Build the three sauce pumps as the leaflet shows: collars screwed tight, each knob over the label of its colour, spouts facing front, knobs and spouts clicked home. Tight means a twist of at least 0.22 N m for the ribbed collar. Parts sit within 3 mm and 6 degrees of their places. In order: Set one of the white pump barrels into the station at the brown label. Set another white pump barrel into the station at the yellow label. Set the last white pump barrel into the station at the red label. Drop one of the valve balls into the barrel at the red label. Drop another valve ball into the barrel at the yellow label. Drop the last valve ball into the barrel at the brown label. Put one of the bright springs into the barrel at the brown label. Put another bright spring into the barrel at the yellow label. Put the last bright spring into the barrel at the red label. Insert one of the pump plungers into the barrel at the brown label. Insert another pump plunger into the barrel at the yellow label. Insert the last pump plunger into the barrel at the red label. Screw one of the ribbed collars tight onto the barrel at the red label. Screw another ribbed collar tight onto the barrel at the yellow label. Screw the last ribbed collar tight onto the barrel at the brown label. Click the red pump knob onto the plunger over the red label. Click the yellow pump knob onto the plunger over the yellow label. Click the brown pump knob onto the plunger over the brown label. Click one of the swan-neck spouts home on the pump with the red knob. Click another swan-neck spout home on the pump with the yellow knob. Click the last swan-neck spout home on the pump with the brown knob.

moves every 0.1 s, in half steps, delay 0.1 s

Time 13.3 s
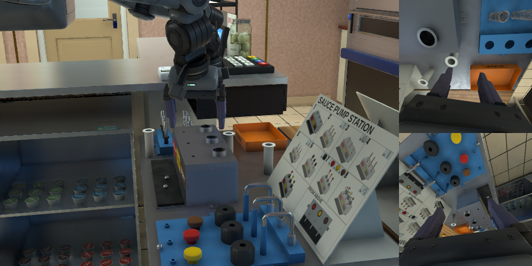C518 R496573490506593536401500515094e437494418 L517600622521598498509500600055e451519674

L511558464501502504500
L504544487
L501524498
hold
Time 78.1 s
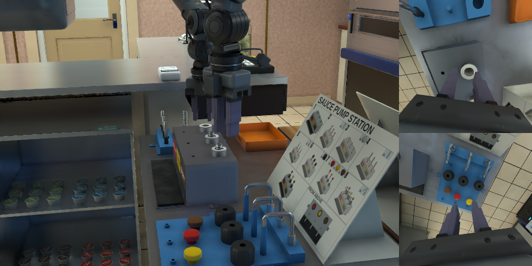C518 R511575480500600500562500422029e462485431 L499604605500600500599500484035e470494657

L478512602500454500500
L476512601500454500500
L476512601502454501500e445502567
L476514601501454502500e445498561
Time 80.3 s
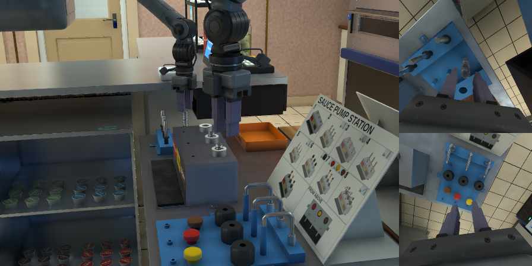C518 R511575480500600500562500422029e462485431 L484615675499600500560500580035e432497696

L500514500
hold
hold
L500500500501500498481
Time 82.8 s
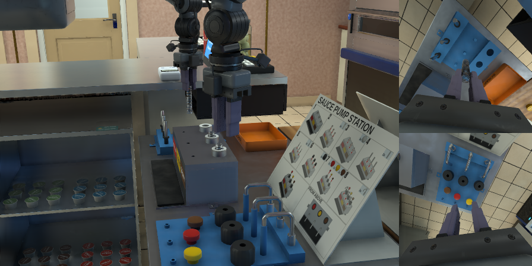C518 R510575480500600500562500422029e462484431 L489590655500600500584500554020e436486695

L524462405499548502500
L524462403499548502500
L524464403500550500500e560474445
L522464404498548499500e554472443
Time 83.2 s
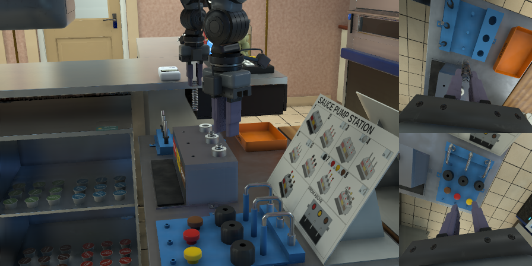C518 R511575480500600500562500422029e462484431 L494582633500600500598500519020e449482685

L521464408500548500500e551474440
L522470411500546500500e551482434
L521484414500542500500e546488434
L521508421498540499500e542500435
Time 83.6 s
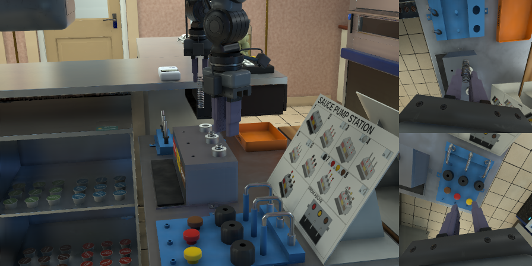C518 R511575480500600500562500422029e462485431 L499575613500600500599500483020e461477671

L516532432498534499500
L510542459500520500500
L504540487
L500524500
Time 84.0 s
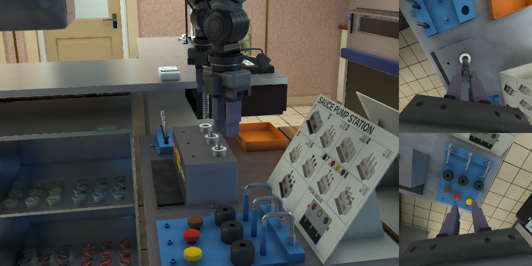C518 R511575480500600500562500422029e462484431 L502581601500600500593500463020e469479659

L499508502
hold
hold
L499508504
L498516506
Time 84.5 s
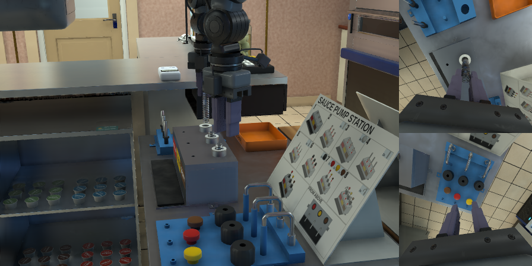C518 R511575480500600500562500422029e462484431 L502583601500600500593500464020e469481658

L499518504
L500514500
L500508500
L500502500
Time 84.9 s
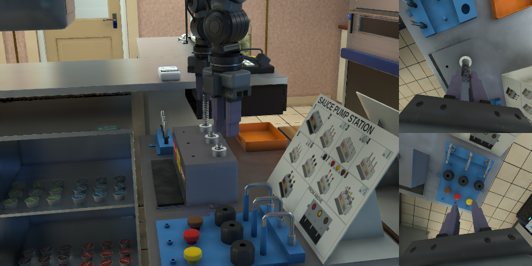C518 R510575480500600500562500422029e462484431 L502587602500600500593500464020e470483659

hold
hold
L500514500
L500532500
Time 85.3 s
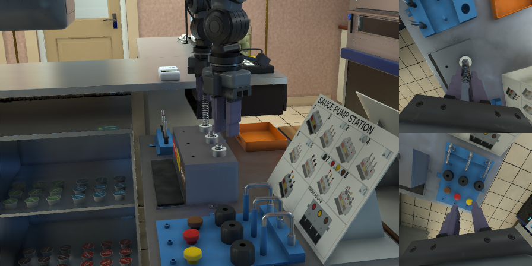C518 R511575480500600500562500422029e462484431 L502587602500600500593500464020e470483659

L498552499
L500562500
L500564500
L500556500e504530487
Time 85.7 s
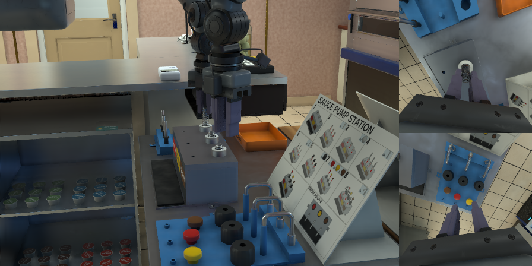C518 R510575480500600500562500422029e462484431 L502599602500600500593500464020e470490657

L500540500e503518488
L500526500500500500516
L500512500
hold
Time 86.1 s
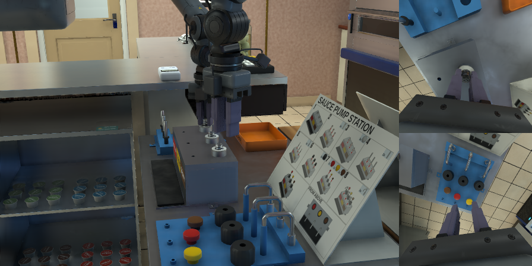C518 R510575480500600500562500422029e462484431 L501607602500600500593500464020e471495654

hold
hold
hold
hold
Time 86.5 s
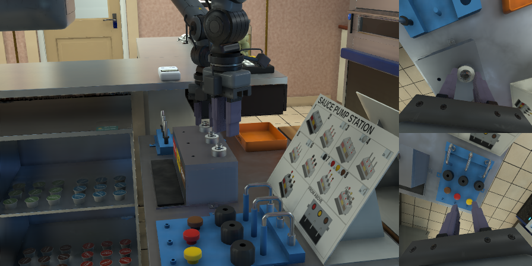C518 R511575480500600500562500422029e462484431 L502607602500600500593500464036e471495654

hold
L497482503
L491464510500500500490
L470464533496494501500
L446476555491488503500
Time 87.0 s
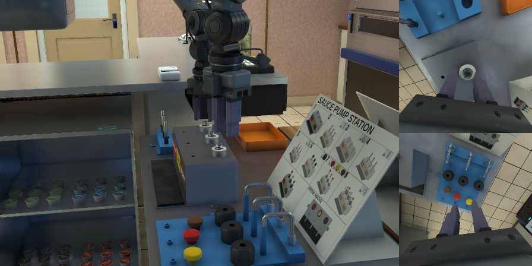C518 R511575480500600500562500422029e462484431 L500602604500600500593500464036e470493656

L431496571490484505500
L428514575491484503500e434502591
L427524572489484503500e427506585
L429528573489484503500
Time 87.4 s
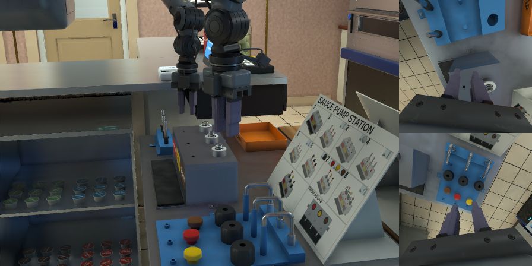C518 R511575480500600500562500422029e462484431 L485602619498600492597500475026e458492676

L431530571491486503500
L435528564491486502500e405528568
L450522550492488500500
L464516537496492501500
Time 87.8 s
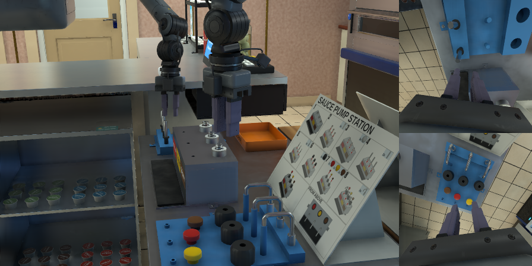C518 R511575480500600500562500422029e462484431 L471609634498599484599500486026e439496692

L484506518
hold
hold
hold
L500512500
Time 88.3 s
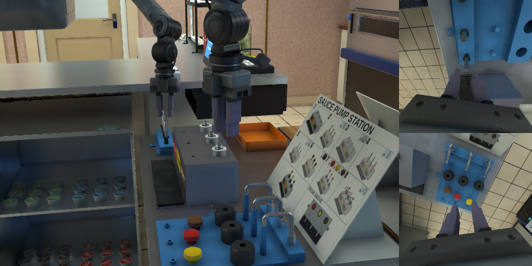C518 R510575480500600500562500422029e462484431 L467610637498599483599500488026e432497696

L500526500
L500536500
L502538501
L500530500
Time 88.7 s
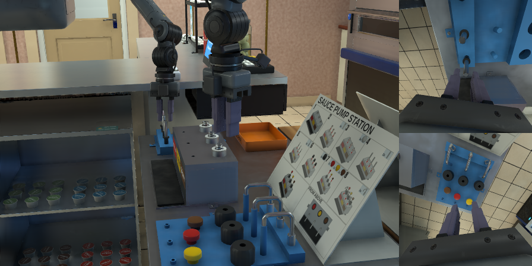C518 R510575480500600500562500422029e462484431 L467615637498599483599500488026e434499695

L500522500498500499500
hold
hold
hold
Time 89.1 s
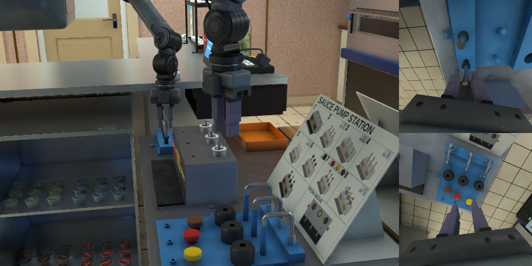C518 R510575480500600500562500422029e462484431 L467620637498598483599500488026e434502694

L500500500500500500481
hold
hold
hold
hold
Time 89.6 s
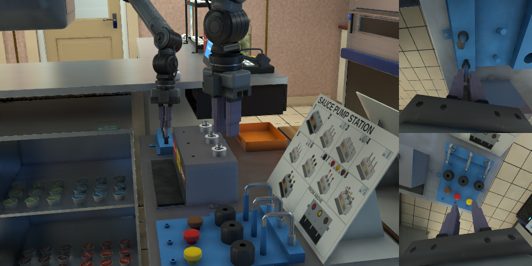C518 R511575480500600500562500422029e462484431 L467620637498598482599500488011e434502694

hold
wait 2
L501482498
L501460496
L505438491
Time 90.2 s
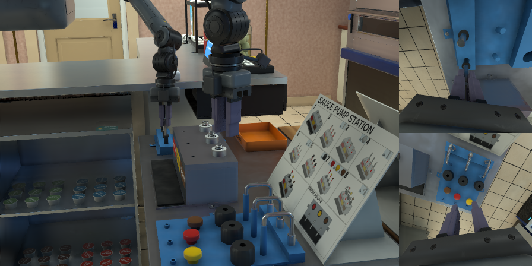C518 R510575480500600500562500422029e462484431 L467617637498598483599500488011e434502694

L510424480e500462506
L518416466e516460496
L524418453e531462486
L528422440e545466476
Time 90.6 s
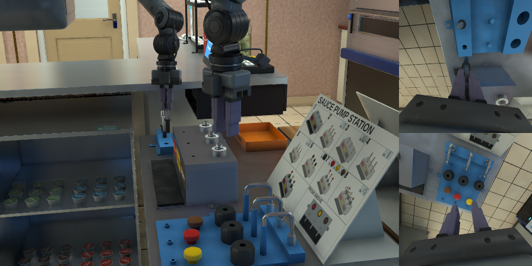C518 R510575480500600500562500422029e462484431 L470600632498598483599500488011e434494696

L533430430
L536442421
L540454414
L544470409
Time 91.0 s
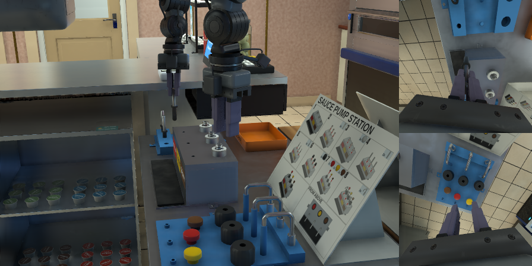C518 R511575480500600500562500422029e462485431 L478586616498598483599500488011e445488688

L545482405
L545488403e570492418
L545490405
L547490405
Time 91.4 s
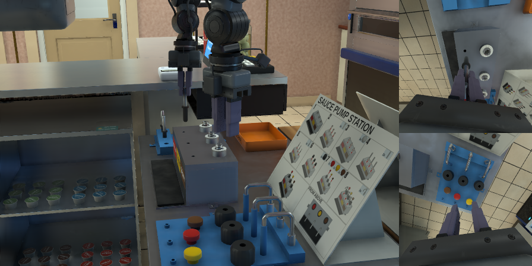C518 R511575480500600500562500422029e462484431 L487582595497598483599500488011e461486672

L545490405
L545490405
L545490405
L545490403e533494403
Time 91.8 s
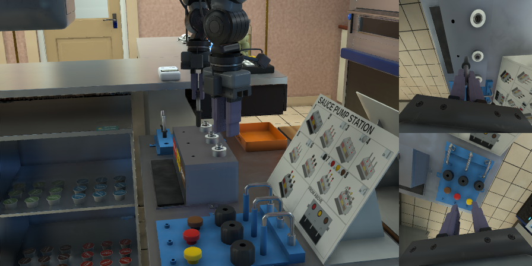C518 R511575480500600500562500422029e462484431 L497580574497598483599501488011e472487653

L545490405
L544492409
L539498416
L527514443
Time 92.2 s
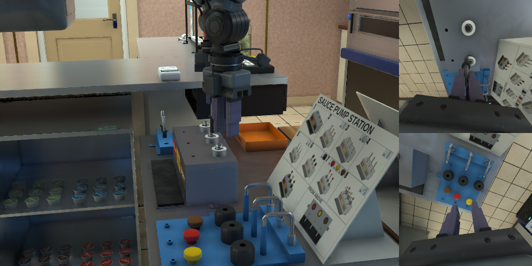C518 R511575480500600500562500422029e462485431 L507578553497598483599501488011e478487631

L512526472
L504522493
hold
hold
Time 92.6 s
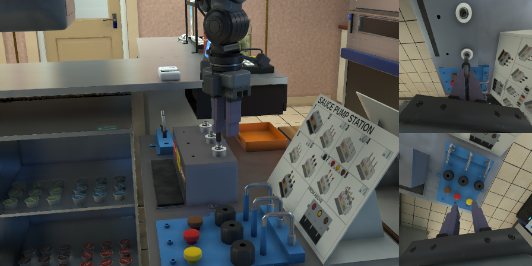C518 R510575480500600500562500422029e462485431 L510582547498598482599500488011e478490621

hold
L501508502502500499500
L501516504
L499520502
L500524500
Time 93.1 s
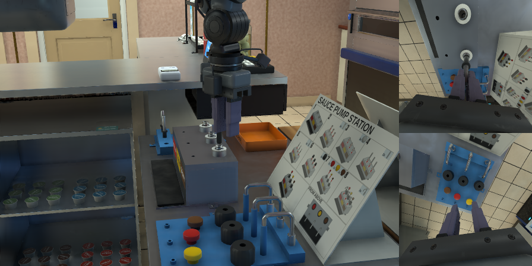C518 R511575480500600500562500422029e462485431 L510584548498599484599500488011e478491620

L500534500
L498544499
L498538499
L498526499
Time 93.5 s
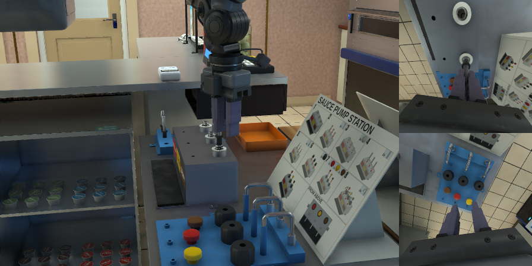C518 R510575480500600500562500422029e462485431 L510591548498599484599500488011e478495619

L502512501
hold
hold
hold
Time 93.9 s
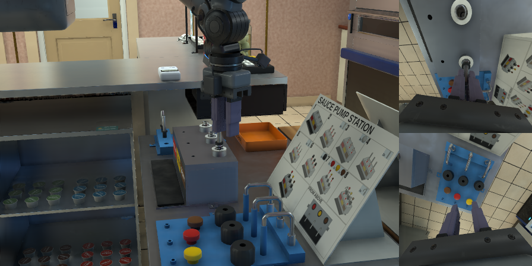C518 R511575480500600500562500422029e462485431 L510595548498599484599500488011e478497618

L500500500500500500515
hold
hold
hold
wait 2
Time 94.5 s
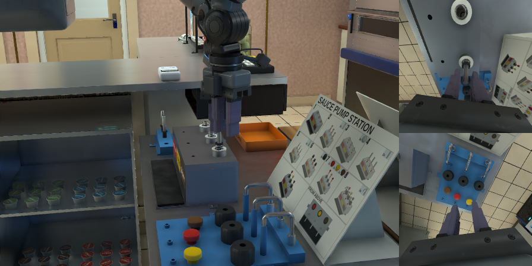C518 R511575480500600500562500422029e462485431 L510595548498599483599500488026e478497618

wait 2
L499480502e504480501
L498460508
L490450528
L478456552502498501500
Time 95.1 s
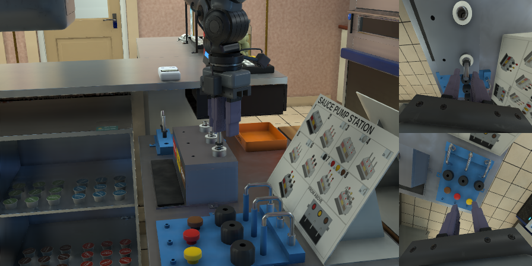C518 R511575480500600500562500422029e462485431 L510590548498599483599500488026e478494620

L470480574504500501500
L461508589504500501500
L459522596506500500500
L459526598e480502584
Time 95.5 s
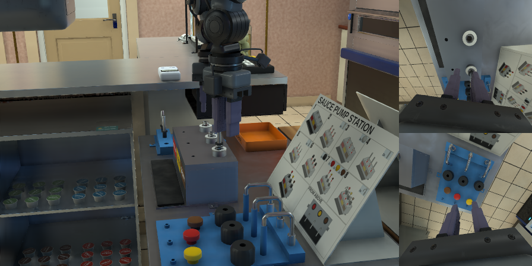C518 R511575480500600500562500422029e462485431 L503586563499599485599500489026e477490636

L459526596504500501500e476500581
L459526598504500501500e473500578
L459528598504500499500
L459526598504500499500
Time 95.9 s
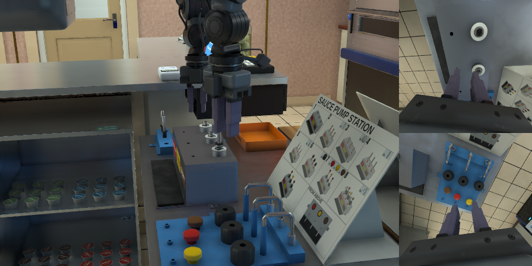C518 R510575480500600500562500422029e462485431 L494592585499599489599500489026e472491654

L459526596506500502500
L459526596504500499500
L459528596504500499500e448502570
L457526598504500501500e445498565
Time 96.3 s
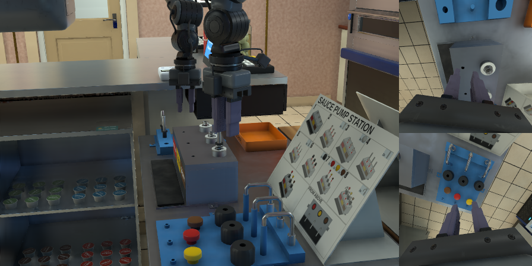C518 R511575480500600500562500422029e462485431 L485597606500600492599500489026e462492671

L459526596504500499500e442498562
L459528598506500500500
L459526598
L459526596504500499500e418520559
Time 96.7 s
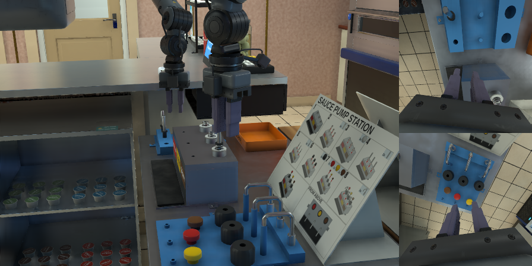C518 R510575480500600500562500422029e462484431 L476603628500600496599500489026e449492685

L460526594504500499500
L462524587504500499500
L473518569
L482512547502500501500e455512520
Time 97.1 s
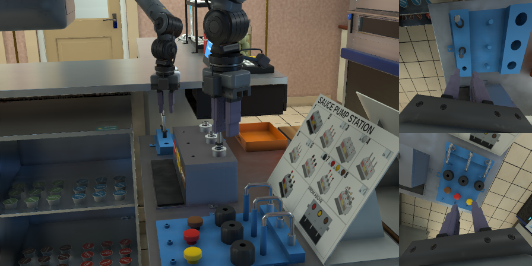C518 R510575480500600500562500422029e462484431 L467609648500600499599500489026e432495697

L491506524502500501500
hold
hold
hold
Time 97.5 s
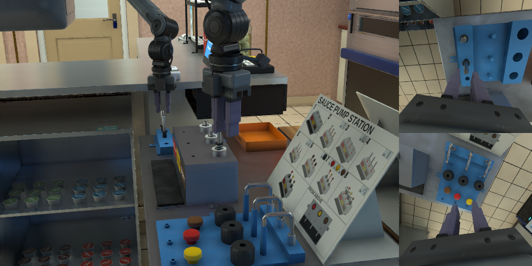C518 R510575480500600500562500422029e462485431 L465610655500600500599500489026e425496699

L500512500
L502524501
L502532499
L502534499
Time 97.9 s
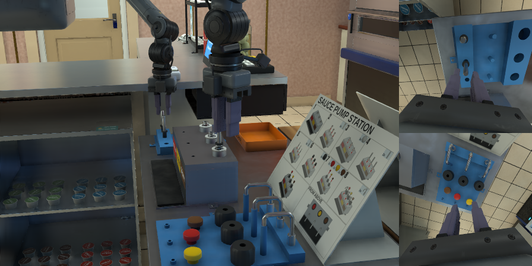C518 R511575480500600500562500422029e462485431 L465613655500600500599500489026e426498699

L500530500
L500522500
L500510500
L500502500
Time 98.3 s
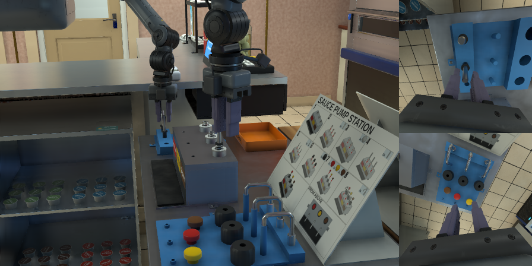C518 R510575480500600500562500422029e462485431 L465619655500600500599500489026e429501697

hold
L500500500500500500481
L500500500
hold
hold
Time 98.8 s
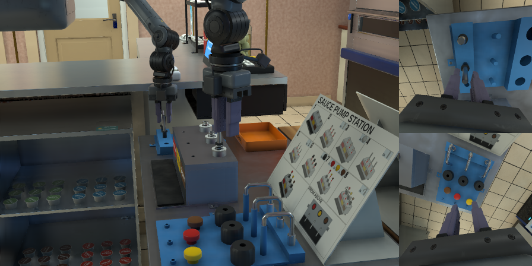C518 R511575480500600500562500422029e462485431 L465620655500600500599500489025e429501697

hold
hold
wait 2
L500482500
L501462498
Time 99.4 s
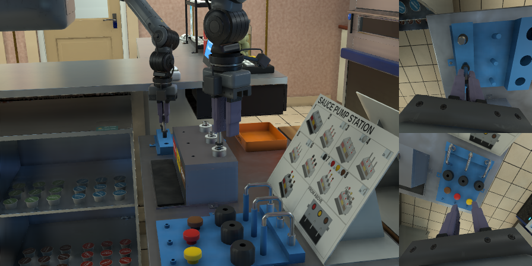C518 R510575480500600500562500422029e462485431 L465620655500600500599500489011e429501697

L503440497
L508424488
L514420473500504500500e511464497
L523426459500508500500
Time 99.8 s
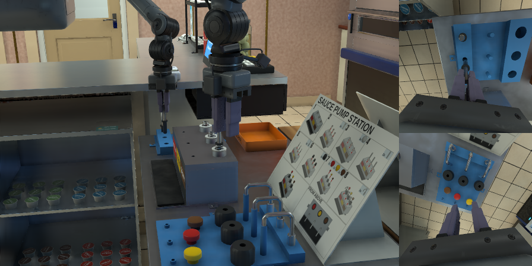C518 R510575480500600500562500422029e462485431 L466607653500600500599500489011e425496699

L532434441500512500500
L538442428501516502500
L540446420501516502500
L541448418500514500500
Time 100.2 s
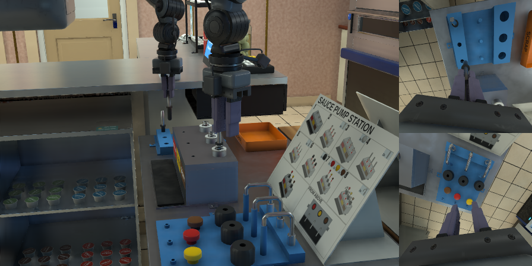C518 R510575480500600500562500422029e462484431 L472593641500600500598500480011e435490695

L541452418500514500500e572474448
L543456417500516500500e572472440
L546462414500518500500e573462430
L545468411498516499500e566460424
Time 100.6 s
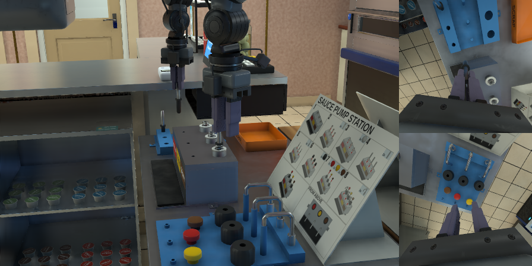C518 R510575480500600500562500422029e462484431 L481582623500600501595500469011e452485683

L547476410498516499500e561470420
L545482411500518500500
L548484408500518500500
L546488407500518500500e545476405
